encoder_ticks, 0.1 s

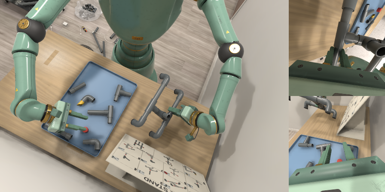R joints 81 36 -79 48 -68 84 -121, 632 -205 156, 7 82 -56, 99 -1 11, 37. L joints 90 26 -105 45 -75 109 -48, 544 180 116, -44 -56 -71, -23 -69 69, 20. Torso joints 290. Base. Camera 802 -47 921, -37 11 -92, -3 99 12
2967,2461,1147,2594,1275,3005,667,37,3076,2347,848,2560,1196,3283,1500,20,290,0,0,2048

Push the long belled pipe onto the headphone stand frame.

2978,2490,1119,2584,1236,2974,744,37,3097,2322,824,2566,1139,3247,1415,0,290,0,0,2048
